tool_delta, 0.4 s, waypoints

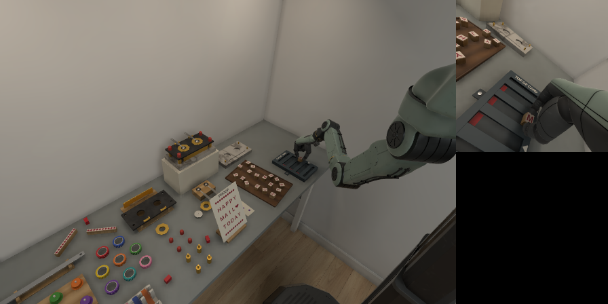R 473 882 1109, 9 99 -7, -69 11 71, 8, tips 19 37 148, 21 74 150, 8 54 75, -14 52 68. Base. Camera 931, 3 62 79, 100 -5 0

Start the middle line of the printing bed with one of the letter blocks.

R501502504492500501492t501514496i502486496m500500500r500500500
